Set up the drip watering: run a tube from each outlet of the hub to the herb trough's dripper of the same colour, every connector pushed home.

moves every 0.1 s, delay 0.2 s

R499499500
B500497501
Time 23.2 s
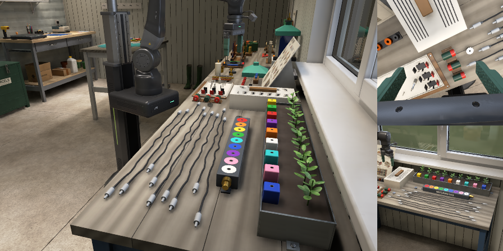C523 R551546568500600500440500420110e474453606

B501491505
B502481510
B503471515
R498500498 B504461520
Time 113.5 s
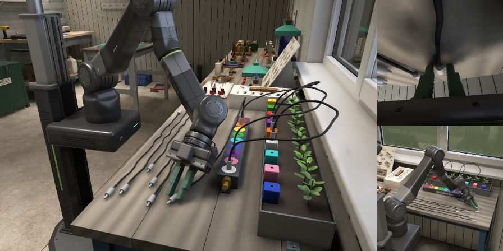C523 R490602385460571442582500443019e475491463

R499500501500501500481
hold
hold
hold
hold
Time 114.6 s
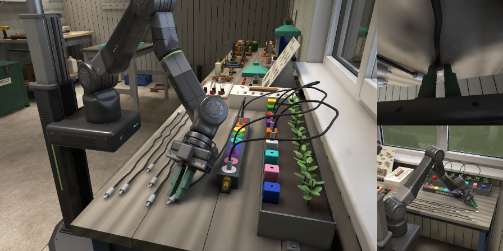C523 R490601385459571442582500442011e475491464

R510454515502501498500
R515448519504502497500
R518446522507502495500
R521446525509503494500
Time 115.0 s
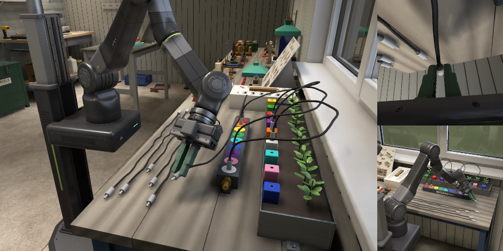C523 R495583390461574445581500441011e471480473

R522447527511504493500
R525449529512505491500
R526450530513505490500
R527451532514505489500
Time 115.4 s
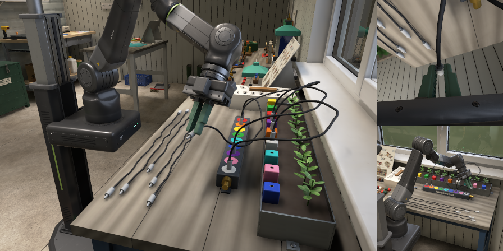C523 R505560401467585459578500437011e465471483

R528453533514506488500
R530455535515506487500
R532458537516506486500
R533462538516506485500
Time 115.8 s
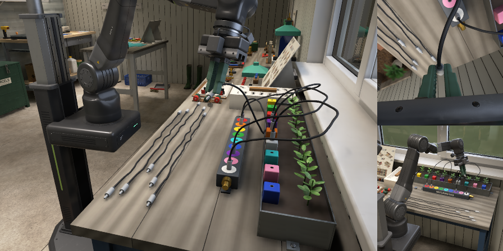C523 R517541415481596479573500431012e462468488

R533465539515507484500
R534470541515507484500
R535475543515507484500
R536481544515506484500
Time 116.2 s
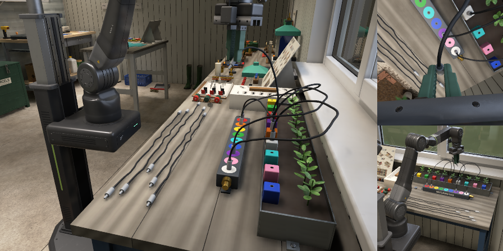C523 R532526431502600501566499425012e461466491

R537486544514506483500
R538494545513507483500
R538502545513507484500
R537511544512506485500
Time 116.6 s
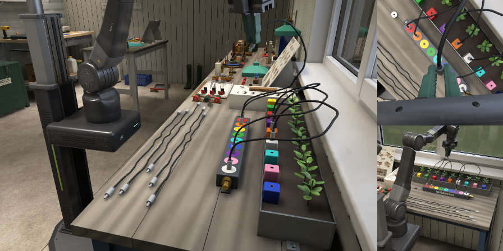C523 R548520449527594520560500420012e459464495

R535520541510506485500
R532533536509506486500
R527543529508505487500
R520553521507505489500
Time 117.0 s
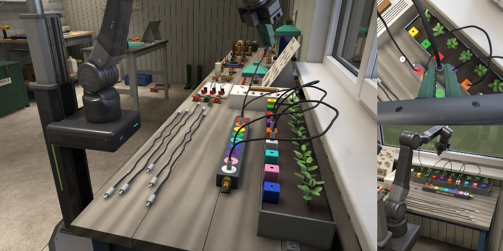C523 R564527467548582530554500416012e458463499

R513559513506504490500
R508561507504503493500
R504559504502502496500
R501552502
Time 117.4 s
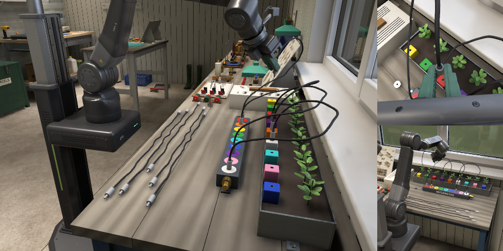C523 R571550473561572534550499413012e464466498

R500543501
R499534500
R499526501
R499514500
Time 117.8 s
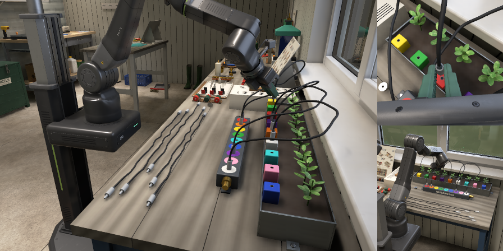C523 R572569474562571534549499413012e471472494

hold
hold
hold
R499500501
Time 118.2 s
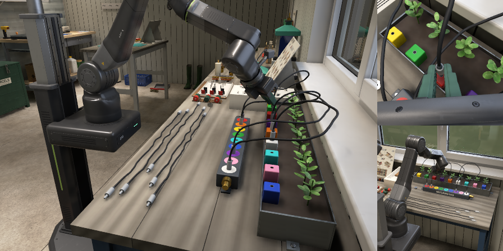C523 R572573474562571534549499413012e473473493

R499502501
R499504501
R499506500
R499507500
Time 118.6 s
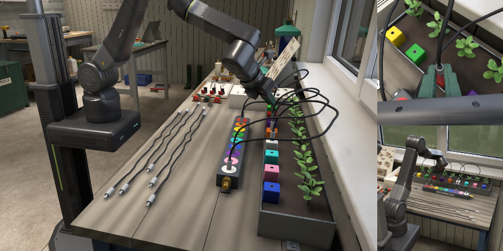C523 R572574474562571534549499413012e473473493

R499508500
R499509501
R499513501
R499517501500500501500
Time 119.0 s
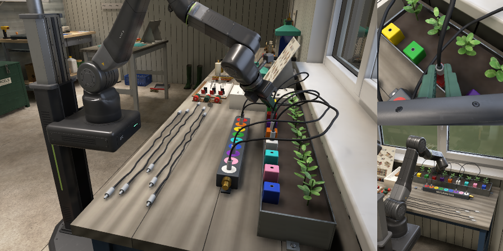C523 R572577474563570534549499413012e475474492

R499519501
R499523501
R500523501
R500519501
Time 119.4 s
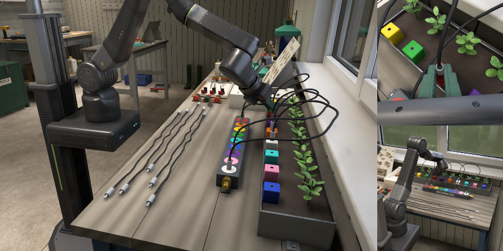C523 R572578474565568535548499413012e475475491

R500510501
R499503501
R499499501
R499495501
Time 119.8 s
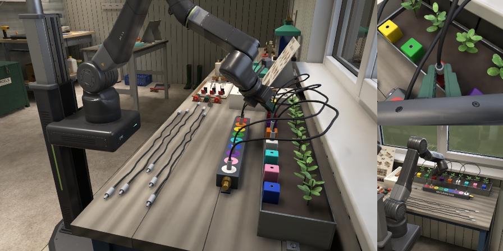C523 R572579474563569535549499413012e476476491

R499494501
hold
hold
hold
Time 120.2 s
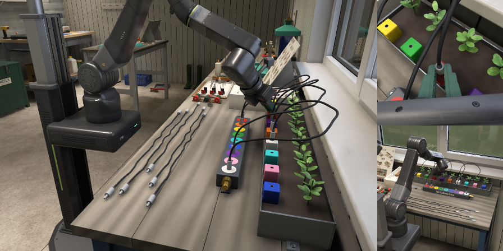C523 R572579474561571534549500413012e475475492

R499494501501500499510
R499494501501500499508
hold
hold
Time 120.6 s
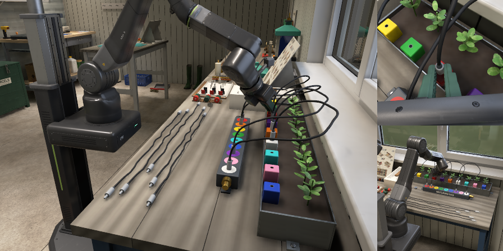C523 R572579474561572534549500413012e475475492

R497499500
R493495496
R486484492
R478471489
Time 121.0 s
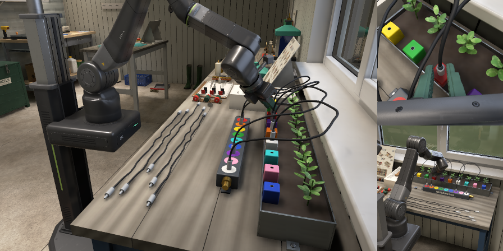C523 R571577473562571534549500413020e474474492

R474462488499499501500
R471456486496497506500
R468453485493494510500
R463457482491492514500
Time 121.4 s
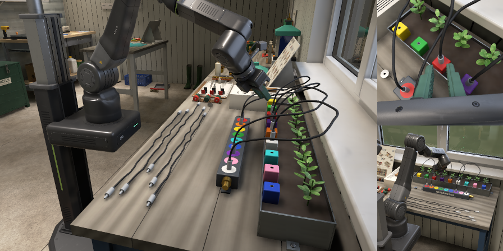C523 R561562468559573534550500414020e463466494

R457465480489491516500
R452475478487490518500
R449483478484488519500
R448492477482487520500
